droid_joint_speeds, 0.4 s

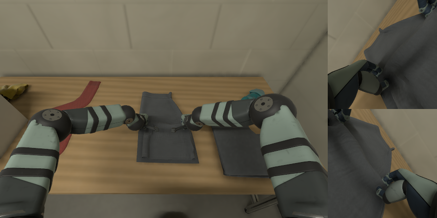R joints 98 12 40 81 29 21 -22, 596 -107 13, 0 -1 -100, 100 6 0, 3, tips 14 38 98, 17 53 103, 3 55 103, -11 58 102. L joints 87 20 62 78 39 28 -37, 599 97 14, 1 -1 -100, -100 5 -1, 6, tips 14 -36 100, 17 -54 104, 3 -56 103, -11 -58 102. Torso joints 759. Base. Head 0 49. Camera 133 0 690, 66 0 -75, 0 -100 0

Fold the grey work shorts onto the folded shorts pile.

[0.00, 0.00, 0.00, 0.00, 0.00, 0.00, 0.00, 1.00, -0.006, -0.039, 0.028, 0.000, 0.016, 0.010, 0.000, 0.002, 0.003, 0.000, -0.017, 0.000, 0.00, 0.00, 0.00, -0.01, 0.00, 0.00, 0.00, 1.00, -0.008, 0.046, 0.032, 0.001, -0.019, 0.012, 0.000, -0.004, 0.006, 0.000, 0.012, 0.000, 0.000, 0.000, 0.000, 0.000, 0.00, 0.00]
